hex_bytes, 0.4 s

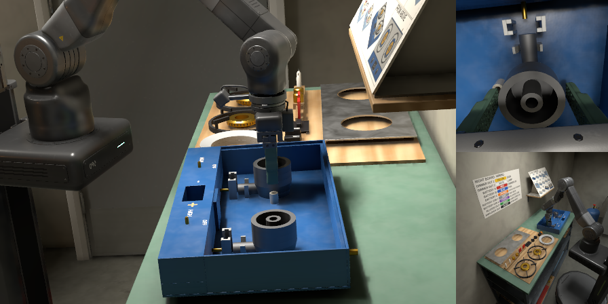R 41 530 1355, 0 100 -1, 5 1 100, 82. Base. Camera 1416, -3 34 94, 100 8 0

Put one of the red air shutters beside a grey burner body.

80182269580080080041B800800800
